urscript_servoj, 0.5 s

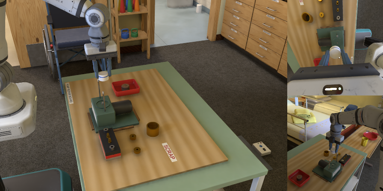R joints 25 10 104 0 65 -117, 476 -194 228, 0 -1 -100, -100 -4 0, 37. Torso joints 461. Base. Camera 367 -1162 746, 23 81 -54, 96 -27 0
servoj([0.4343, 0.1741, 1.8212, -0.0045, 1.1427, -2.0461])
rq_move(168)
set_torso([0.461])
set_base([0.000, 0.000, 0.0000])

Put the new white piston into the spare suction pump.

servoj([0.4394, 0.2178, 1.9674, -0.0069, 0.9618, -2.0492])
rq_move(255)
